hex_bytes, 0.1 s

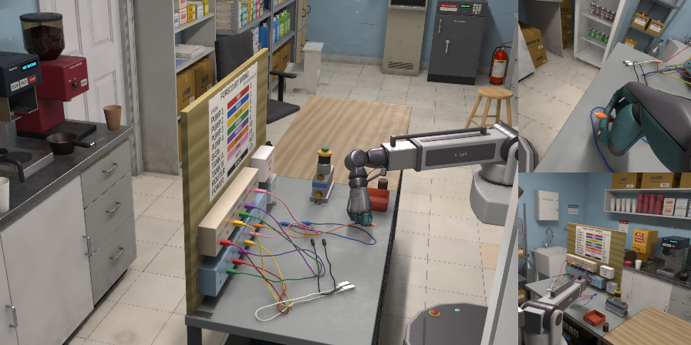R 392 986 1833, 33 94 -3, -30 7 -95, 0, tips 17 37 104, 20 57 102, 7 32 71, -8 28 65, -17 31 57. Base. Camera 1028, 1 40 92, 100 -2 0

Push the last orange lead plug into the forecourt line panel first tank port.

7FC7ED7957A381A8D0FFF800800800800800800800800800800800800800800800800800800
